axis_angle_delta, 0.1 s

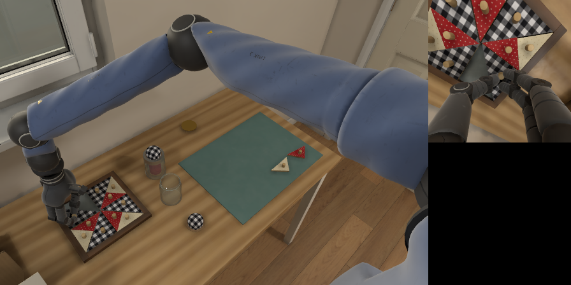R 860 -171 800, -1 1 -100, -25 97 1, 2, tips 0 -12 177, 15 16 178, -15 9 177. Camera 266 100 1691, 29 -63 -72, -88 -47 6

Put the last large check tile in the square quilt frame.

position: -0.1 0.0 -0.2; gripper: 0.0; thumb: 0.0 0.3 -0.1; index: 0.0 -0.5 -0.2; middle: 0.0 0.0 0.0
